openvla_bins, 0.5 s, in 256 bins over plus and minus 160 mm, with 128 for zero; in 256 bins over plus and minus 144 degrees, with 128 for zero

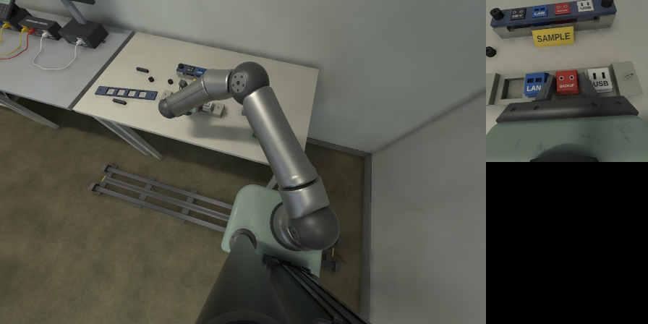R -231 -299 812, 21 -42 88, 96 27 -10, 49. Base. Camera 688, 0 -36 -93

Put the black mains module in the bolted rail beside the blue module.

128 126 122 128 128 128 111 128 128 128
